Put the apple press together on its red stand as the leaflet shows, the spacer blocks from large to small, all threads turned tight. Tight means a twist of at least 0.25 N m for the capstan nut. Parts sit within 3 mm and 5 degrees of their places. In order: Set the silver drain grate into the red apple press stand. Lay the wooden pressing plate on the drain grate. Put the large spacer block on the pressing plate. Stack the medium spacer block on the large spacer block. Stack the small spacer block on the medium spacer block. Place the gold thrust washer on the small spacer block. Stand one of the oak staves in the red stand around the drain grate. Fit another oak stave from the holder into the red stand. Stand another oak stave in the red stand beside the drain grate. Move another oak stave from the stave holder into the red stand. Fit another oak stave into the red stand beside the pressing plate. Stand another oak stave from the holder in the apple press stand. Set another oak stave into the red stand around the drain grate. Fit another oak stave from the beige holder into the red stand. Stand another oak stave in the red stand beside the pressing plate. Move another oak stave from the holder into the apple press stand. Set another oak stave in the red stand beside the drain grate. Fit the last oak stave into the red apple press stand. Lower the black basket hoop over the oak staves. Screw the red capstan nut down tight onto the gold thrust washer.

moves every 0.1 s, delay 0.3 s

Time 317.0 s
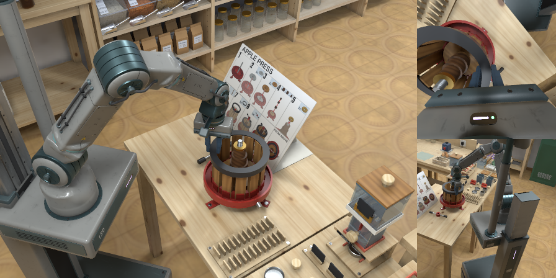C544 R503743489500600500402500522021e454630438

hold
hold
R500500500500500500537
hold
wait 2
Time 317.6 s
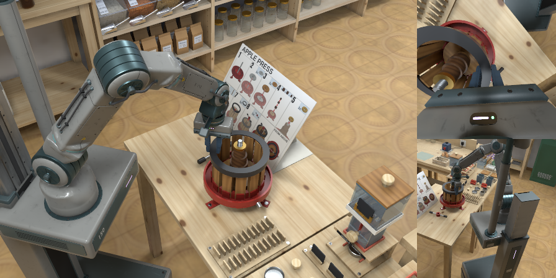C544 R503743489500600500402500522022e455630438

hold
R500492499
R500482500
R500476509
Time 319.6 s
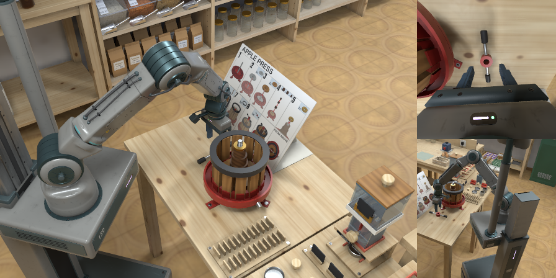C544 R505775528500600499438500579058e474654474

hold
R500507500
R499515500e506510503
R499519500e507512504
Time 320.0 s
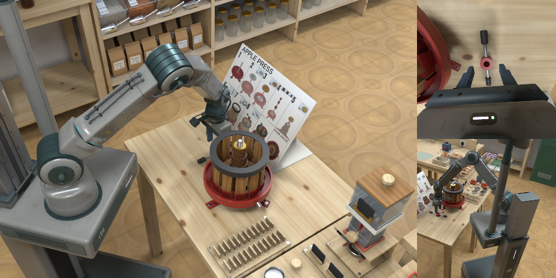C544 R505777528500600500438500579058e475655475

R500518500e506511505
R500515500e504509505
R500512500e503507503
R500506500e502504501
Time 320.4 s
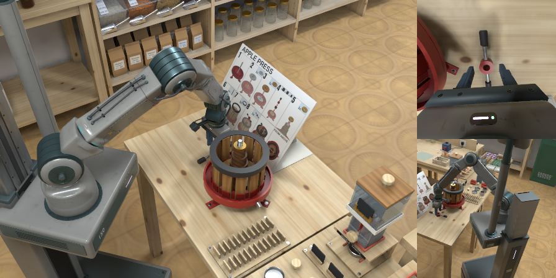C544 R505784528500600500438500579058e477659476

hold
hold
hold
R500500499500500500460
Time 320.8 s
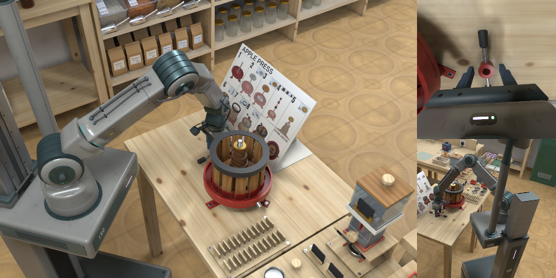C544 R505787528500600500438500579058e478661477

R500500500500500500460
R500500500500500500460
R500500500500500500490
R500493500500500500490
R500481500500500500490
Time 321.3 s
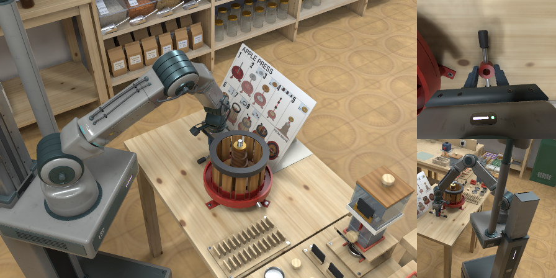C544 R505787528500600500438500579036e478661477

R500464500
R500448499
R501439497500498500500
R501436495500497500500
R502436493500496500500
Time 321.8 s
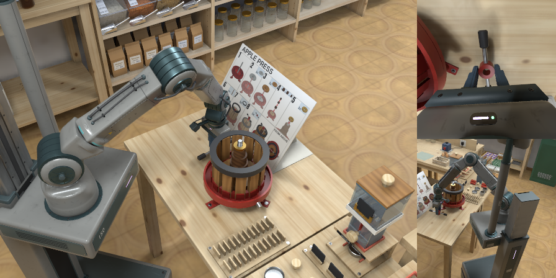C544 R505780528500600500438500579036e476656475

R504437490500496500500
R506439484500496500500e480476475
R509441477500496500500
R512447468500495500500
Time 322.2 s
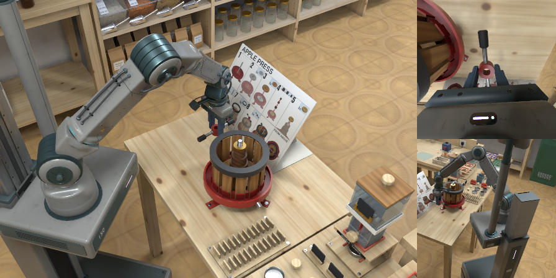C544 R506750526500600500435500576036e464639464

R516455460500495500500
R519466453500496500500
R521476446500496500500
R521487446
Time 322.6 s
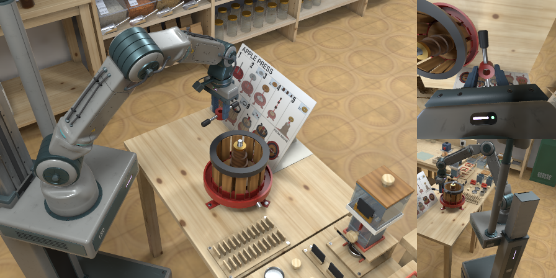C544 R509729517500600500431500572036e458632456

R520497450499498500500
R516505462
R510511476
R504510488500500500500
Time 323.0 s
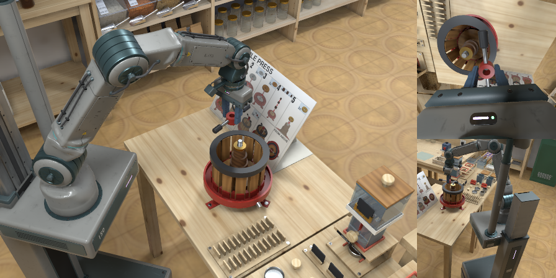C544 R518719496500600500427500568036e453628445

R501506495
hold
hold
hold
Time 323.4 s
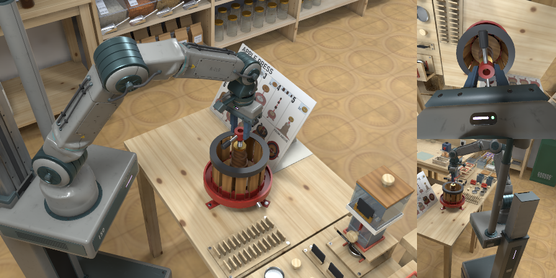C544 R523722484500600500426500568036e454630440

R500502500
R500505500
R500507500
R499507500
R499507500
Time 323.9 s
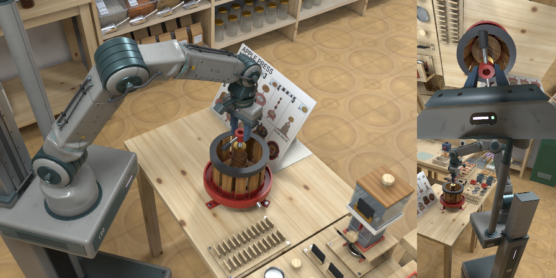C544 R523723484500600500426500568036e454630440

R500506500500501500500
R500503500500506500500
R500500500500514500500
R500500500500527500500
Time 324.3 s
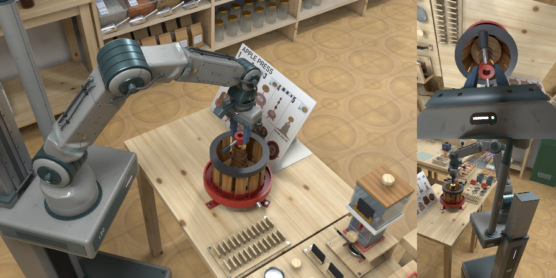C544 R522727484500600500426500568036e456631440

R500500501500538500500
R500500501500546500500e496497510
R500500501500551500500
R500500501500553500500
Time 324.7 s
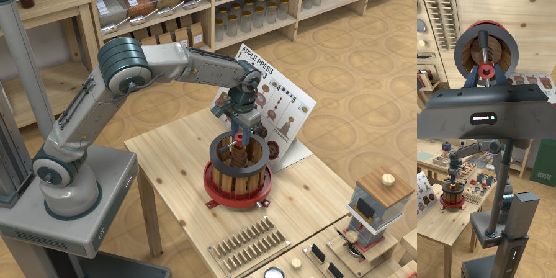C544 R522727484500600500448500585036e455630443

R500500501500553500500
R500500501500553500500
R500500501500553500500
R500500501500553500500
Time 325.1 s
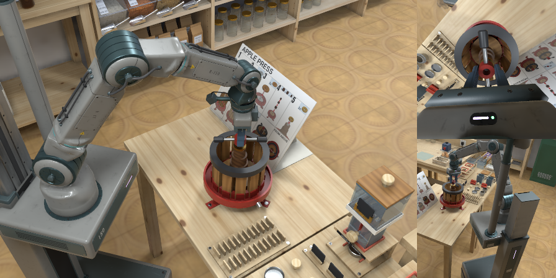C544 R522727484500600500509500600036e453629447

R500500501500552500500
R500500501500549500500
R500500501500545500500
R500500501500533500500e500500503
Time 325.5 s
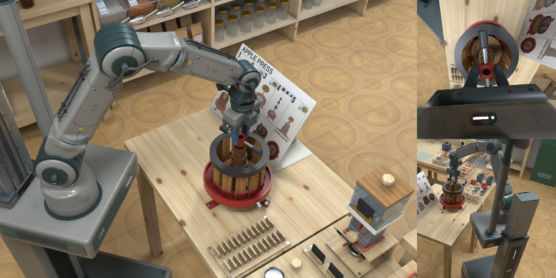C544 R523727484500600500582500558036e451628454

R500500501500521500500
R500500501500510500500
hold
hold
